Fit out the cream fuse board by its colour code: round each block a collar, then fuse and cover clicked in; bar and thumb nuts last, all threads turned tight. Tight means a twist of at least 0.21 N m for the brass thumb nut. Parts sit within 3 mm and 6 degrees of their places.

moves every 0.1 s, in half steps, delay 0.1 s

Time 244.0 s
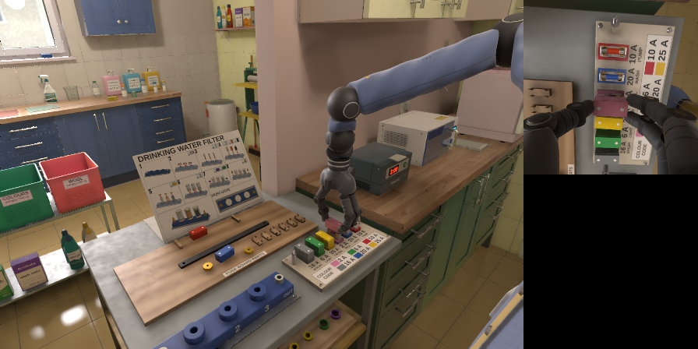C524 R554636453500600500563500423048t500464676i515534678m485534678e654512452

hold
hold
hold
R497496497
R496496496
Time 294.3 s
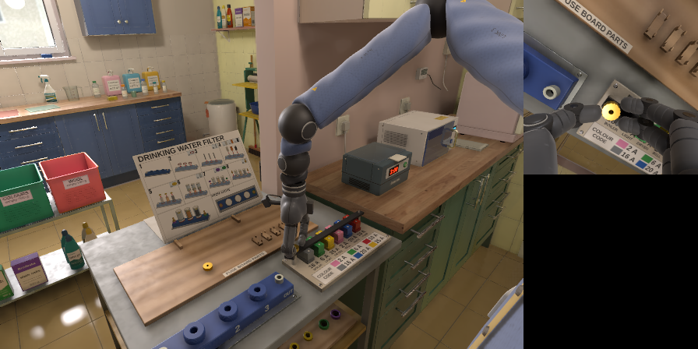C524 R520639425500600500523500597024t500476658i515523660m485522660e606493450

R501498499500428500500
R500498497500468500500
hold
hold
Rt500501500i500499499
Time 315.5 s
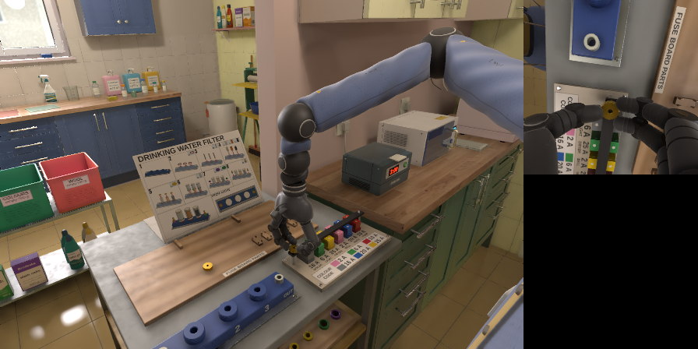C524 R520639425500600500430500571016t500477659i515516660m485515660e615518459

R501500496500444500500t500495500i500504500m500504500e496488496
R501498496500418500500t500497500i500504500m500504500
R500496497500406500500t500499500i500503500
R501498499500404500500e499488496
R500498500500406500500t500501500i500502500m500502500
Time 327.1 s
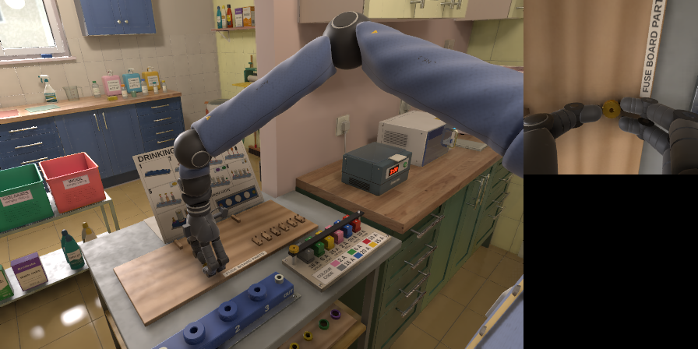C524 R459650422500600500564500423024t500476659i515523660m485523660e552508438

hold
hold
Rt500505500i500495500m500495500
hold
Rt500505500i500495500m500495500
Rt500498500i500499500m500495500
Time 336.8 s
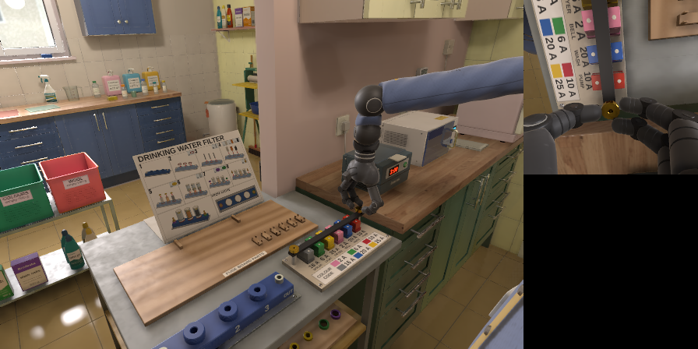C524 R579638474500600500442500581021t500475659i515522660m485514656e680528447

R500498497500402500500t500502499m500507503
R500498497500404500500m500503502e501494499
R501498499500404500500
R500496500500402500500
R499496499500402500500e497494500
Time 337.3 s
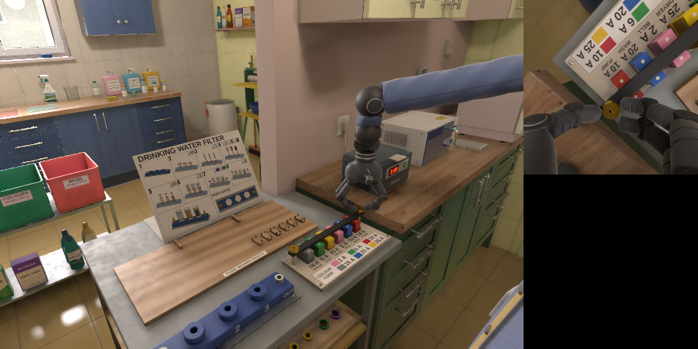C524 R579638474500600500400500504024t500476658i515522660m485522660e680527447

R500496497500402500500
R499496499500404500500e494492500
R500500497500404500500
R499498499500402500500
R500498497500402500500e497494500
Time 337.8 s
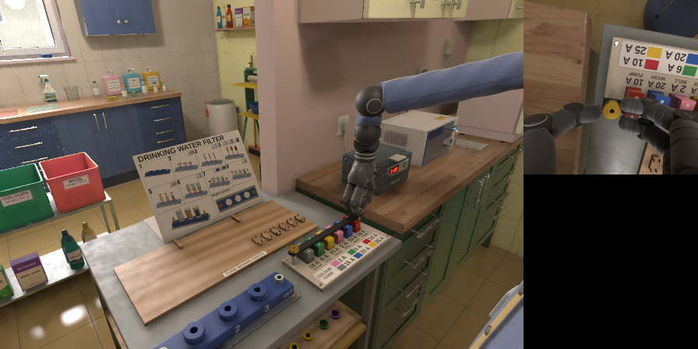C524 R579639474500600500436500423024t500476658i515522660m485523660e679525446

R499496499500402500500
R497496497500402500500
R499498496500402500500e497494500
R499498496500404500500
R499496496500404500500
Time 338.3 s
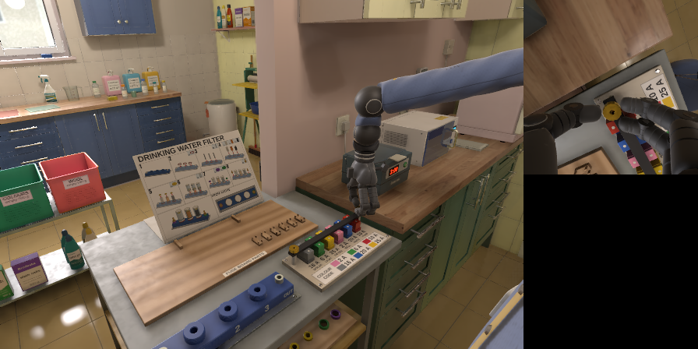C524 R579639474500600500522500403024t500476658i515522660m485523660e678523446

R499496496500404500500e499490499
R500496497500402500500
R500496497500402500500
R499498499500404500500e497494500
R499498496500404500500
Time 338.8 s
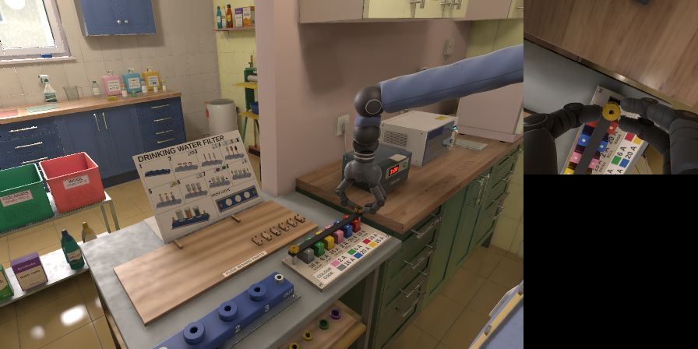C524 R579639474500600500591500458024t500476658i515522660m485523660e677520446

R499498496500402500500
R500498497500402500500e501494499
R500496497500404500500
R501496496500404500500e496490499
R501498496500402500500
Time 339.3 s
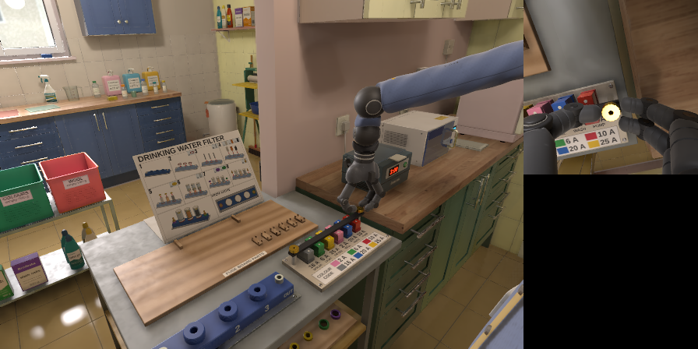C524 R579639474500600500589500546024t500476658i515522660m485523660e676517446

R500496497500402500500
R500498497500406500500e499492499
R500498497500436500500
R500496497500474500500
hold
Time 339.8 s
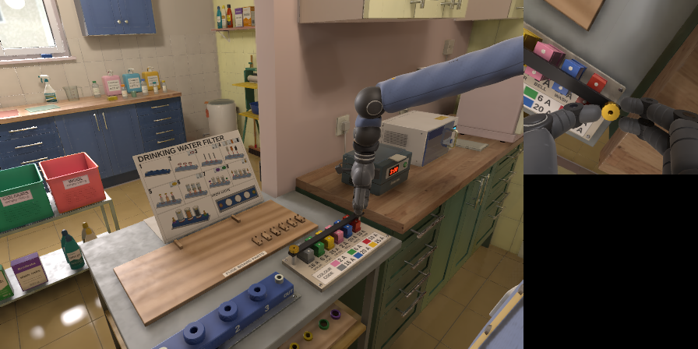C524 R579639473500600501534499594024t500476658i515522660m485523660e675514446

hold
Rt500503500i500498500m500498500
R500496500500502500500t500502500i500495500m500495500
R500496500500508500500t500500501
R500496500500516500500i500495500m500495500
R500498500500534500500i500495500m500495500
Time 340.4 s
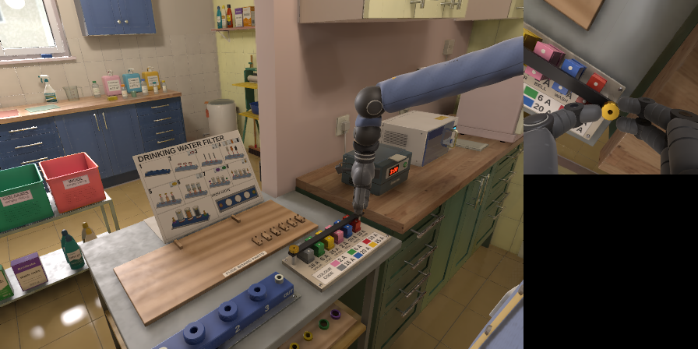C524 R579639474500600500537500593020t500476659i515518660m485518660e675514446

R501498499500556500500t500501499i500495500
R500498497500576500500t500501499i500495500m500495500e504512501
R500496497501588501500i500495500m500495500
R499498496501594499500t500504498i500499499m500498499e503512503
R499498496501594499500t500508497i500497497m500495497
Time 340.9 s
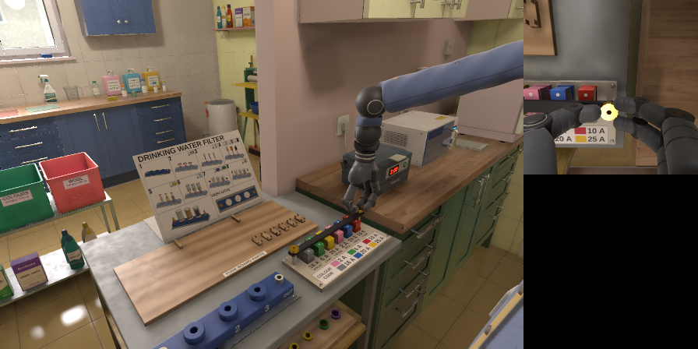C524 R579639474500600500585500553016t500475659i515513661m485514661e677517446

R497498494500594500500t500512495i500494496m500493495e501510501
R499498496501594501500t500512495i500492496m500490495
R500498497500594500500i500491495m500490494
R500498497500594500500e504512501
R499498496500594500500
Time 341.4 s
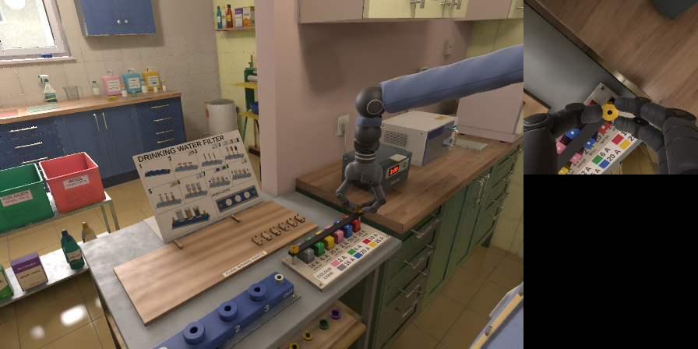C524 R579639474500600500594500467015t500478659i515514660m485516661e678520446

R497498497501594499500
R497498497501594499500e503512503
R497498497501594501500
R497498497501592501500e503508500
R499498499500594500500
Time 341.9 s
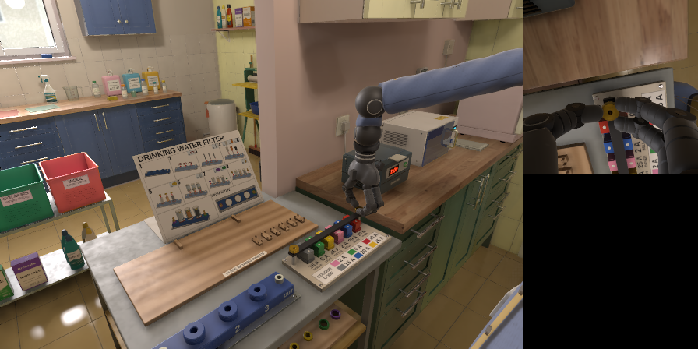C524 R579639473500600500535500406015t500478659i515515660m485516661e678522446

R497498497500594500500
R496498499500594500500e497510503
R497498500501594499500
R497498500501594499500
R497498500501594501500e503510500
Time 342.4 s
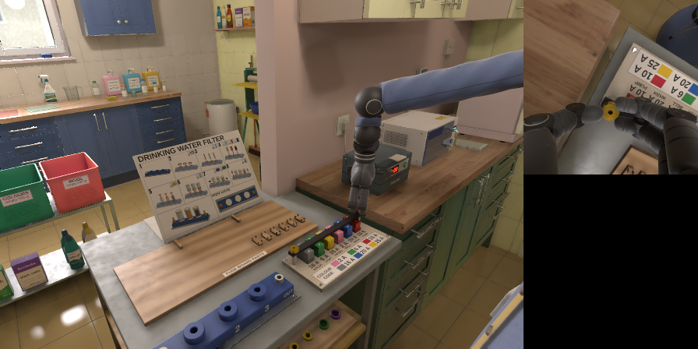C524 R579639473500600500450500413015t500478659i515515660m485516660e678524447

R497498500501594501500
R497498500501594499500
R497498500501594499500e500510503
R497500500500594500500
R499500501501594501500e503508500
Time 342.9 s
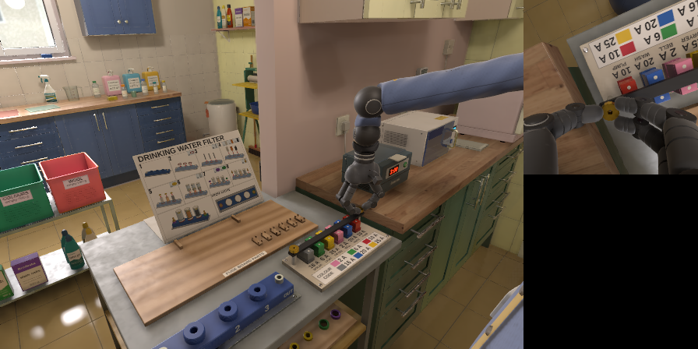C524 R579639473500600500401500484015t500478659i515515660m485516660e678526447

R499498501501594501500
R499498501500594500500t500509496m500489494
R500500500500594500500e503508500
R500500500501594499500
R500498500501594499500
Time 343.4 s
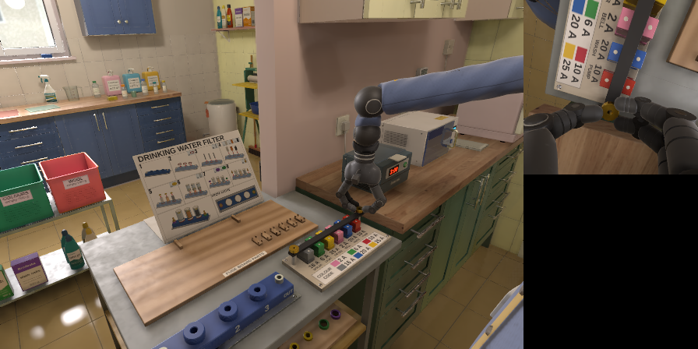C524 R579639474500600500425500566015t500477659i515514660m485516660e679528447

R500498500500594500500e506510500
R501500499501592501500
R501500499501562501500
R500498497500524500500
hold
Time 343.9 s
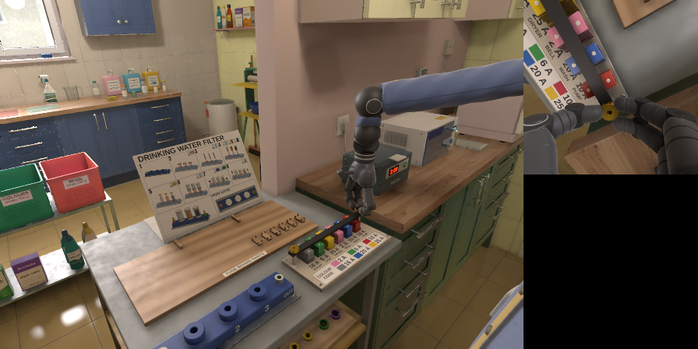C524 R579639474499600500487500599015t500477659i515514660m485515660e680530447

hold
Rt500506498i500494497m500493496
R501500496t500501500i500499500m500499500
R500500494500488500500t500499500i500501500m500501500
R501500493500472500500t500497500i500503500m500503500
R501500496500442500500t500496500i500504500m500504500e501496499
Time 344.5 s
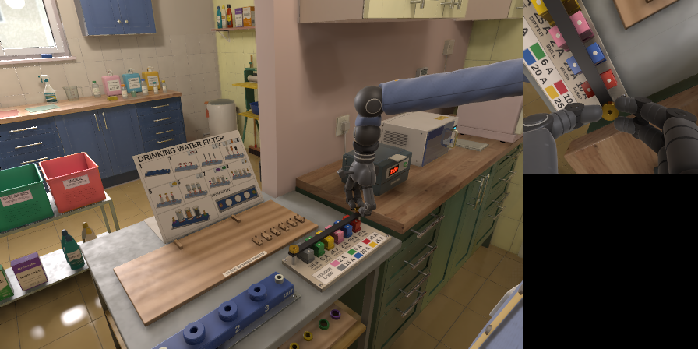C524 R579639474500600500481500598016t500477659i515515660m485516661e680530447

R501498496500416500500t500495500i500504500m500505500
R500496497500404500500t500499500i500503500m500503500e501492499
R500496497500402500500t500501500
R500496497500402500500
R500496497500404500500i500503500m500502500e497496500
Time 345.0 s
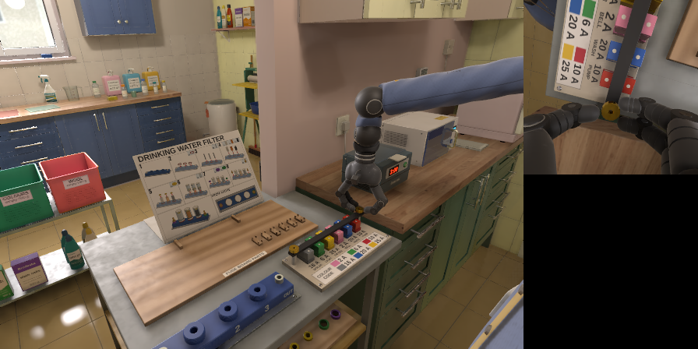C524 R579639474500600500416500555024t500473659i515520660m485521660e680528447

R501496499500404500500t500501500
R499496499500402500500t500502500e497494500
R499498499500402500500
R499496499500402500500e497494500
R500496497500402500500
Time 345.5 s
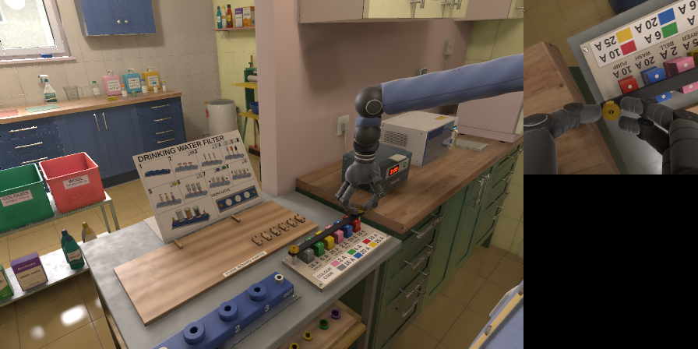C524 R579640474500600500406500467024t500476659i515523661m485522661e679526447

R499496499500404500500e500496500
R499496499500404500500
R499496499500402500500e497492500
R500498497500402500500
R499496496500404500500e497494500
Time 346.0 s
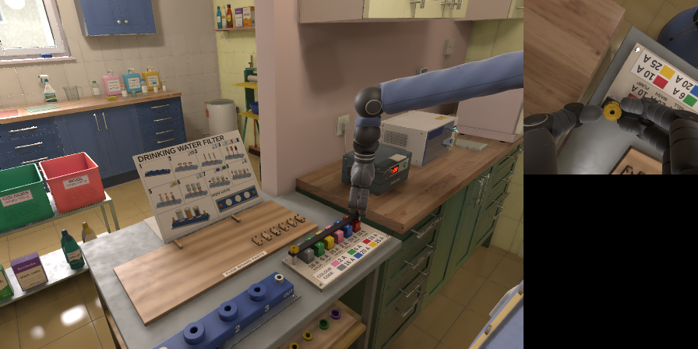C524 R579639474500600500468500405024t500476659i515523661m485522661e678524447

R499496496500404500500
R497496497500402500500e497492500
R500498497500402500500
R500496497500404500500e499492499
R500496497500404500500
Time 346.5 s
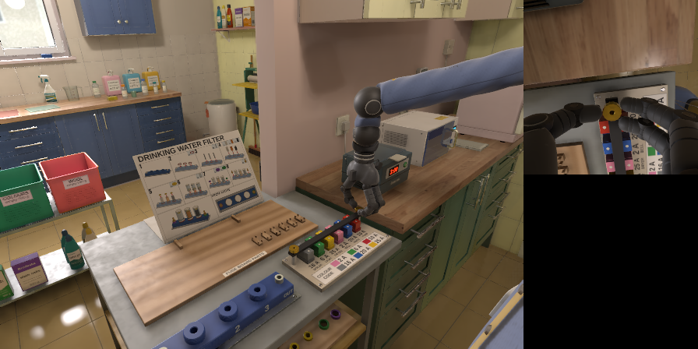C524 R579639474500600500556500417024t500476659i515523661m485522661e677522447

R499496496500402500500e497496500
R499498496500402500500e501492499
R499496496499404501500
R500496497500404500500e499494499
R500498497500402500500
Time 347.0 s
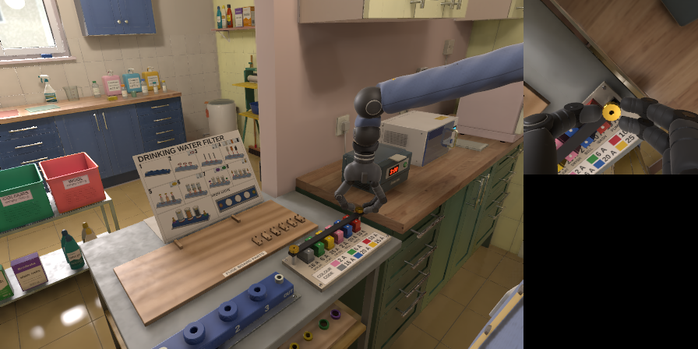C524 R578639474500600500600500493024t500476659i515523661m485522661e677519446

R499496496500402500500e499492499
R500496497500402500500
R500496497500404500500e499492499
R500498497500404500500
R501496496500406500500e499492499
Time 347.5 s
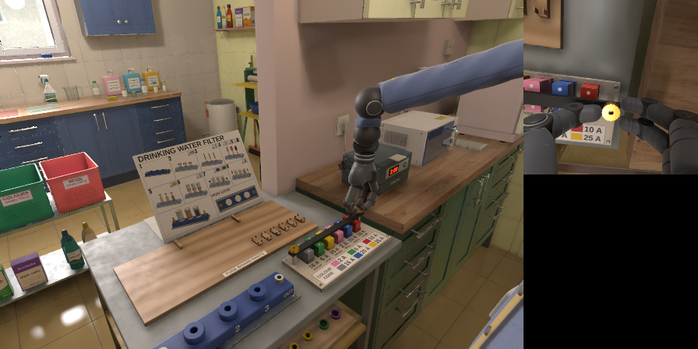C524 R579639473500600500566500575024t500476659i515523661m485522661e676516446

R500496497500436500500
R500496497500474500500
hold
R500498497500500500500
hold
Rt500503500i500497499m500497499
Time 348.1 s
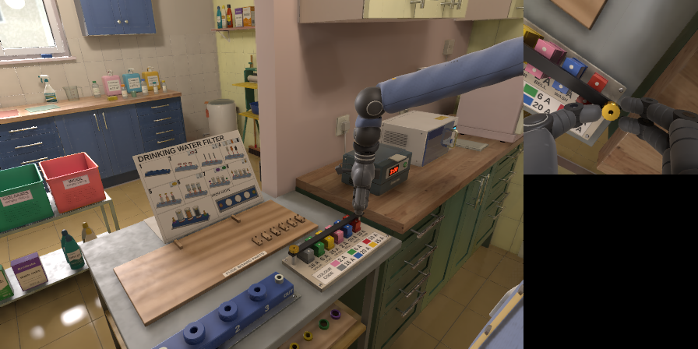C524 R579640473500600500533500594024t500476659i515523661m485522661e675515446

R499496499t500505500i500494499m500494499
R500496500500502500500t500501500
R501496501500506500500t500499500i500495500m500495500
R501496501500512500500i500495500m500495500
R500496500500530500500
R500498497500552500500i500495500m500495500
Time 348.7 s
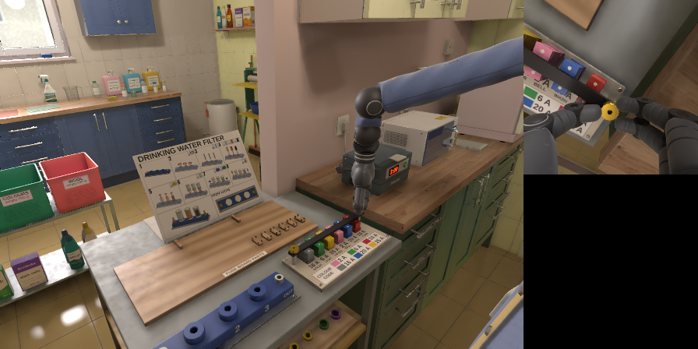C524 R579639474500600500537500593018t500476659i515516660m485516660e676515446

R500498497500572500500t500503499i500499500m500499500e504510501
R500498497501586499500t500507497i500497498m500496498
R499498496501594499500t500511495i500495497m500493496e503512503
R499498496501594501500t500513494i500493496m500491495
R499498496501594501500e506514500
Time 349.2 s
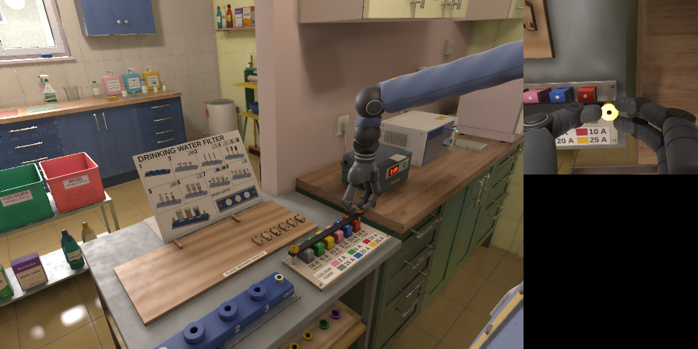C524 R579639474500600500588500548015t500477659i515514660m485515661e676517446

R500498497500594500500i500490495m500489494
R499498496500594500500
R499498496500594500500e504512501
R497498497500594500500
R497498497501594499500e500510503
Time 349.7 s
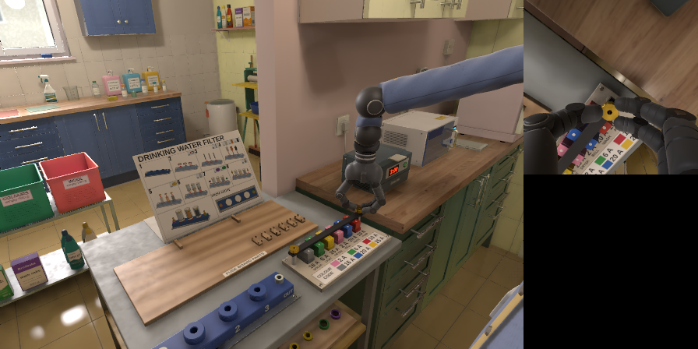C524 R579639473500600500593500463015t500478659i515514660m485515661e678520446

R497498497501594499500
R497500497501594501500e506510500
R499500499501594501500
R499500499500594500500
R497500500500594500500e504512501
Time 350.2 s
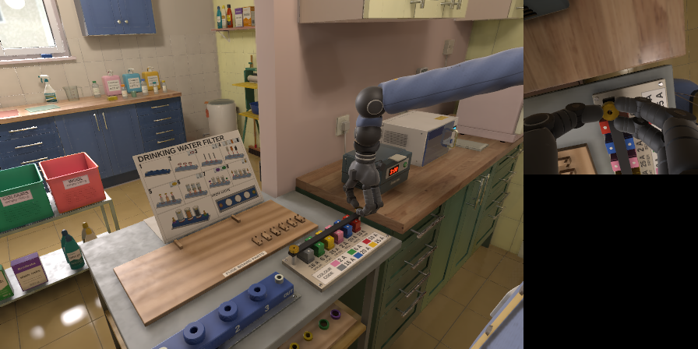C524 R579639473500600500530500405015t500478659i515514660m485516661e678522446

R497500500500596500500
R497500500501594499500
R497500500501594499500e500512503
R497500500503594500500
R497500500503594500500e506508500
